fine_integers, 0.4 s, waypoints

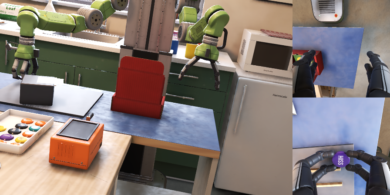R 416 -436 18, 1 -1 -100, -100 5 -1, 26, tips 19 -23 131, 18 19 130, -18 17 130, -18 -20 130. L 400 270 130, 7 -8 -99, 2 100 -8, 126, tips 18 74 147, 18 -74 147, -18 -74 147, -18 74 146. Base. Camera 1787 180 452, -95 -7 -29, -12 98 14
41595,-43625,1824,-21647,22758,-158,2582,1871,-2261,13063,1842,1921,13035,-1842,1740,12984,-1842,-1988,13044,40023,26994,12997,192,30668,-1291,12610,1847,7367,14669,1842,-7372,14655,-1842,-7390,14667,-1842,7390,14639,0,0,0

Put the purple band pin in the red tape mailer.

42550,-34533,4986,-16365,26800,-65,1103,1857,-1492,12678,1842,733,12490,-1842,727,12478,-1842,-795,12468,40013,27033,12992,191,30668,-1296,12610,1847,7368,14666,1842,-7362,14662,-1842,-7381,14674,-1842,7380,14646,-1,0,-2
